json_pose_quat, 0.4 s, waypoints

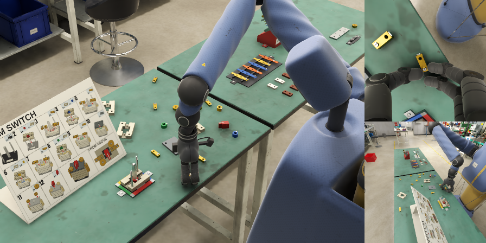R 505 50 2, 0 0 -100, -82 57 0, 4, tips 0 -15 158, 15 14 160, -15 8 159. Base. Camera -404 939 1236, 57 -54 -62, -69 -72 0
{"arm": {"position": [0.505, 0.050, 0.002], "rotation": [0.000, 0.462, -0.887, 0.001], "gripper": 0.004, "thumb": [0.000, -0.015, 0.158], "index": [0.015, 0.014, 0.160], "middle": [-0.015, 0.008, 0.159]}, "base": [0.000, 0.000, 0.000]}

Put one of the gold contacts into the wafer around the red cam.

{"arm": {"position": [0.507, 0.054, 0.027], "gripper": 0.001, "thumb": [0.000, -0.008, 0.155], "index": [0.015, 0.005, 0.157], "middle": [-0.015, 0.005, 0.157]}}
